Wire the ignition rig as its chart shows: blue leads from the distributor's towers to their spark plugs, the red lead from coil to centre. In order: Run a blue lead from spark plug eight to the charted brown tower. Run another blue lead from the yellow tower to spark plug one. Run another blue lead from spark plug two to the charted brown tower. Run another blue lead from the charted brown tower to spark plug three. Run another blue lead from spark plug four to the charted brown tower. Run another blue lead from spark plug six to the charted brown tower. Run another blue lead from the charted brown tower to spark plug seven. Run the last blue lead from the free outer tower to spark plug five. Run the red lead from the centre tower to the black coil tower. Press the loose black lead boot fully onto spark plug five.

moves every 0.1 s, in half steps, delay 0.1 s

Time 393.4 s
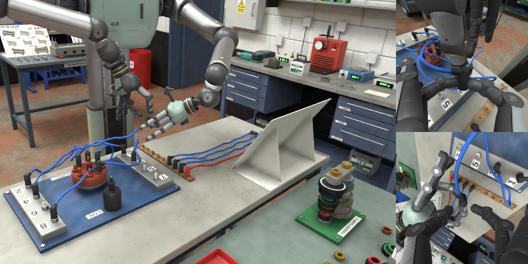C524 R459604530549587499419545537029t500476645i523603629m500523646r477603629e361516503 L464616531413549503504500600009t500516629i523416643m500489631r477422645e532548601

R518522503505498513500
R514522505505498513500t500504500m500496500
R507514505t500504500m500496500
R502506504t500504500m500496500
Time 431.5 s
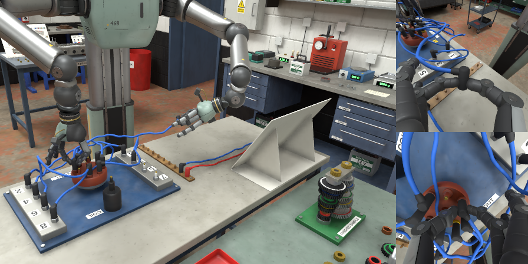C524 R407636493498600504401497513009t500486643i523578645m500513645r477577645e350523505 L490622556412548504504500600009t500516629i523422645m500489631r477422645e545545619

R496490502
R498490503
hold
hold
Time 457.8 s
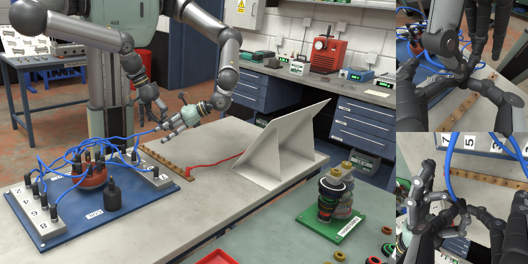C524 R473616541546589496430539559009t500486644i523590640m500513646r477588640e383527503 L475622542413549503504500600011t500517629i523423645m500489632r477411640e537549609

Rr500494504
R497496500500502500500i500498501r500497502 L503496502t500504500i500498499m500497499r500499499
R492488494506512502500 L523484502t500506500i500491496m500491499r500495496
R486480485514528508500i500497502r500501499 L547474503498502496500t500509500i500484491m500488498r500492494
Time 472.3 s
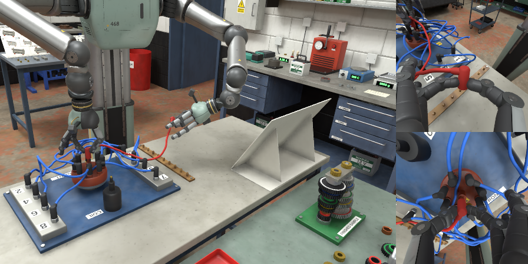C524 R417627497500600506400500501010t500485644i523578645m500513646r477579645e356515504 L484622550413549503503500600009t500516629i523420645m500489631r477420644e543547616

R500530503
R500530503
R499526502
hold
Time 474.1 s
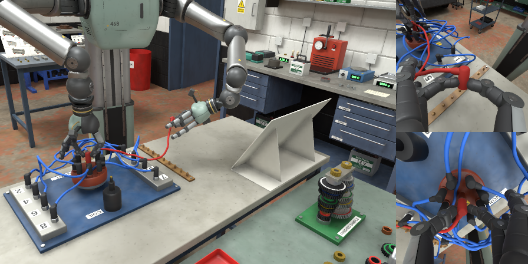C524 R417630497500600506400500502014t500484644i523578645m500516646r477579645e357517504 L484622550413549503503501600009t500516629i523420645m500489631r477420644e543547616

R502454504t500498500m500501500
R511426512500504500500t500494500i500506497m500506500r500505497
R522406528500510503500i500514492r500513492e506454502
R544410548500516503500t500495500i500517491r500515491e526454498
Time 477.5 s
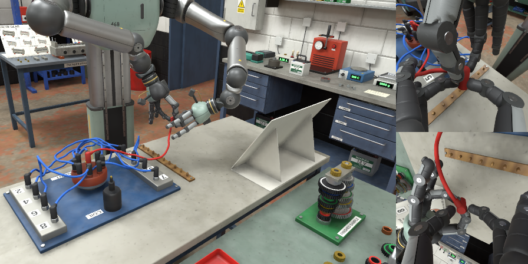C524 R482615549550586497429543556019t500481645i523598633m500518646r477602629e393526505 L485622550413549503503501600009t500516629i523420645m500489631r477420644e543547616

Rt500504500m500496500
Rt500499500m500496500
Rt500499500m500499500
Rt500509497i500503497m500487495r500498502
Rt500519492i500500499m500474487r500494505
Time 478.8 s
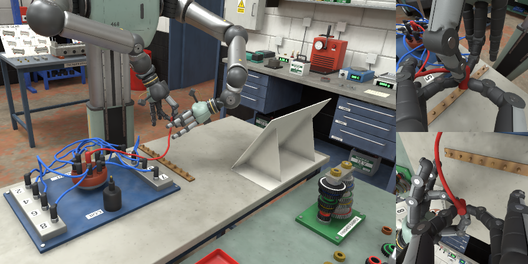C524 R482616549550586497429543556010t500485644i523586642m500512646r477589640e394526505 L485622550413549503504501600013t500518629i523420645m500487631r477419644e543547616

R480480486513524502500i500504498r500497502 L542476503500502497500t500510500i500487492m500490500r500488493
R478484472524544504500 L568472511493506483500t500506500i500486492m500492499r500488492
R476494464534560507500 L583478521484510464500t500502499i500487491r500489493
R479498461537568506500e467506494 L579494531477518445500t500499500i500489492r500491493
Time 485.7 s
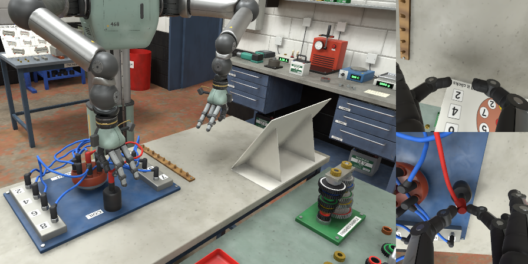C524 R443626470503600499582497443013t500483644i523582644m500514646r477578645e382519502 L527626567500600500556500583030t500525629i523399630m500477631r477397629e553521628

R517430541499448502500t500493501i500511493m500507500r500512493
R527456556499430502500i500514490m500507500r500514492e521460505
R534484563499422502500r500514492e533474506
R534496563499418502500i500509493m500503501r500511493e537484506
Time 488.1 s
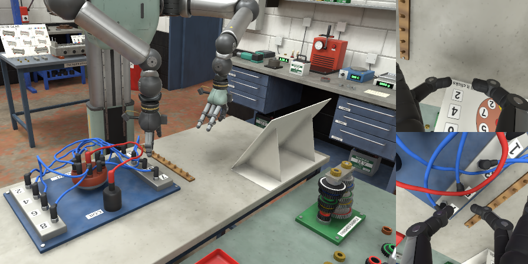C524 R466633515500600500500500600028t500477645i523602629m500522647r477601630e408515509 L527626567500600500556500583030t500525629i523399630m500477631r477397629e553520628

R490510500t500506500m500494500
R487510501t500506500m500494500
R484506501m500494500
R484504501t500505500m500494500
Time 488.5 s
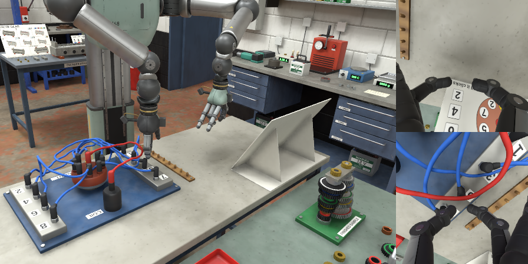C524 R464636514500600500500500600014t500483645i523602629m500514647r477601631e406516509 L527626567500600500556500583030t500525629i523399630m500477631r477397629e553520628

R484502501t500506500m500494500
R484502501t500506500m500494500
R490500500t500506500m500494500
Rt500506500m500493500
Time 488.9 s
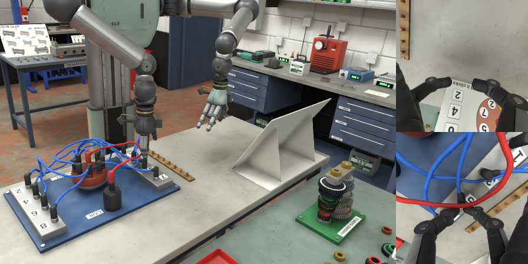C524 R462636514500600500500500600001t500489645i523602629m500508647r477601631e405516508 L527626567500600500556500583030t500525629i523399630m500477631r477397629e553520628

Rt500506499m500493499
R499500502t500506500
R499508502t500507499
R496518502t500503499
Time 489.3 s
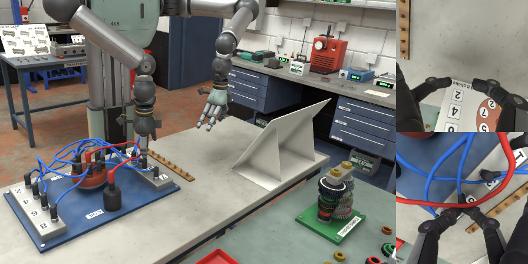C524 R462637514500600500500500600000t500492646i523602629m500506649r477601631e405517508 L527626567500600500556500583030t500525629i523399630m500477631r477397629e553520628

R497522500t500509496i500498502m500484493r500501499
R497524500t500517491i500495504m500473485r500498502e502530501
R497522498t500526485i500494505m500463475r500495504e500528500
Rt500525485i500494505m500464476r500493505e502520501
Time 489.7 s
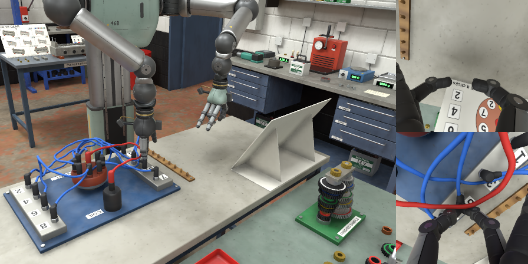C524 R462639515500600500500500600000t500492646i523599632m500504647r477600632e405519508 L527626567500600500556500583030t500525629i523399630m500477631r477397629e553520628

Rt500521488i500494505m500470482r500494505
Rt500517491i500494505m500475487r500494504
R498520499501500498500t500512494i500497502m500481492r500495503
Rt500508497i500501499m500488496r500499500
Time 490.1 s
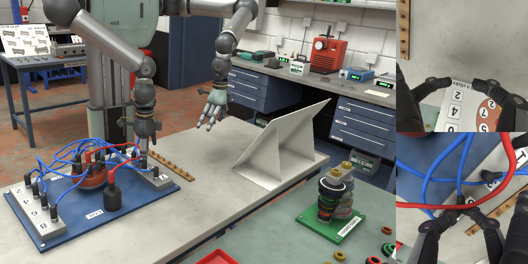C524 R462639515500600500500500600000t500492646i523592638m500503646r477591639e405520508 L527626567500600500556500583030t500525629i523399630m500477631r477397629e553521627

R497516498i500504497r500501499
R498498499i500506495r500503498
R498480499t500510496m500487495
R500478500t500511495m500485493
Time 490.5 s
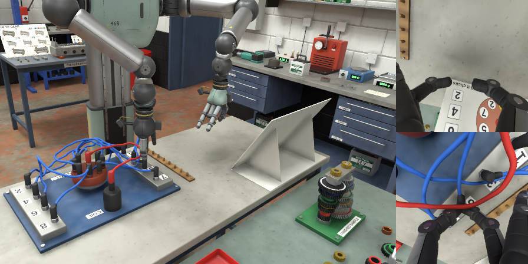C524 R462638514500600501500499600000t500491646i523594637m500504648r477592637e404519507 L527626566500600500556500583030t500525629i523399630m500477631r477397629e553521628

Rt500512495m500483492
Rt500513494i500504497m500482491
R496496502i500504497m500480490r500499501
Rt500514493m500479489
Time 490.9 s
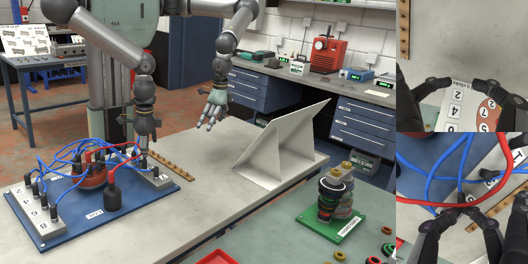C524 R462636515500600500500500600000t500492646i523593637m500504648r477592637e403518507 L527626567500600500556500583030t500525629i523399630m500477631r477397629e553520628

Rt500515493i500502499m500478488r500498501
R498500499m500477487r500498501
R498500499t500516492m500476487r500498501
Rt500517492i500499501m500475486r500498501
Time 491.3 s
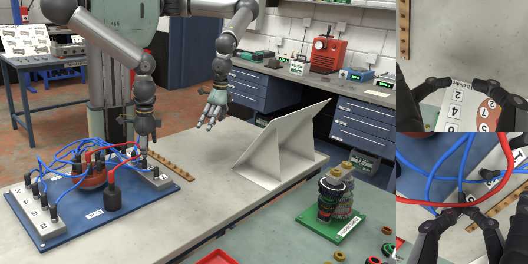C524 R462636514500600500500500600000t500492646i523595635m500504648r477590639e403518507 L527626567500600500556500583030t500525629i523399630m500477631r477397629e553520628

Rt500518491i500498502m500474485r500497502
Rm500473484
Rt500519490i500499501m500471483r500497502
R504486501t500517491m500474484r500499501
R523454502t500501497i500503497m500493494r500505497
R538426505t500485499i500505496m500521499r500513491e527456514
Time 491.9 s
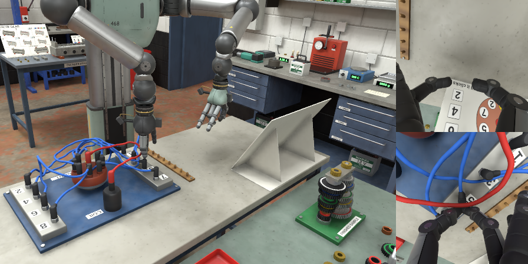C524 R463634514500600500500500600000t500492646i523594637m500504648r477587641e404516508 L527626567500600500556500583030t500525629i523399630m500477631r477397629e553520628

R545410509t500472499m500534499r500513491
R542406513i500506496r500511491
R542402513t500478500
R536410511i500505495
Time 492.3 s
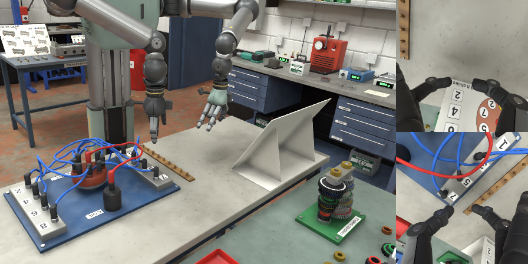C524 R473614516501600500500500600045t500470645i523598634m500533647r477600632e408504511 L527626567500600500556500583030t500525629i523399630m500477631r477397629e553521628

R526428508
R517452507r500503498
R507478505
Rr500503497
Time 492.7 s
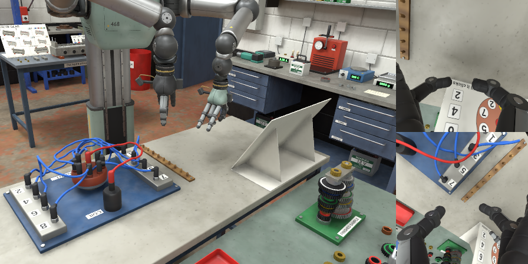C524 R479601517501600500500500600059t500461645i523602629m500538646r477600631e411498513 L527626567500600500556500583030t500525629i523399630m500477631r477397629e553521628

hold
hold
hold
hold
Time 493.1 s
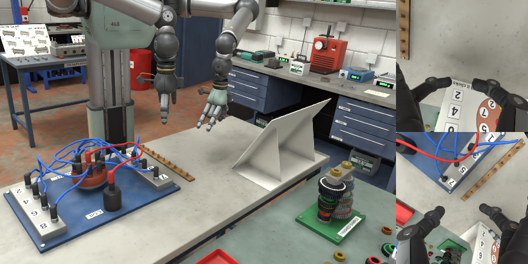C524 R479600517500600501500499600059t500461645i523602629m500538646r477602629e411498513 L527626567500600500556500583030t500525629i523399630m500477631r477397629e553521628

hold
hold
hold
hold
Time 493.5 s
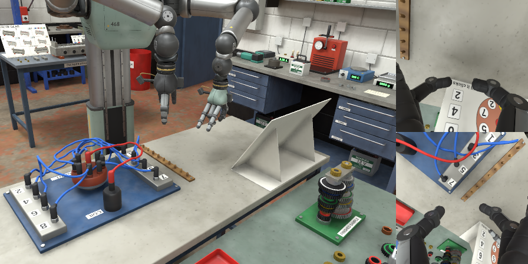C524 R479601517500600500500500600059t500461645i523602629m500538646r477603629e411498513 L527626567500600500556500583030t500525629i523399630m500477631r477397629e553521628

hold
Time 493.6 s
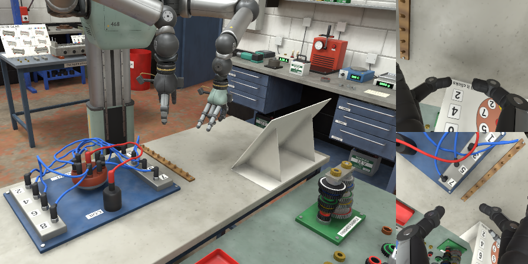C524 R479601517500600500500500600059t500461645i523602629m500538646r477603629e411498513 L527626567500600500556500583030t500525629i523399630m500477631r477397629e553521628

R496498502
done
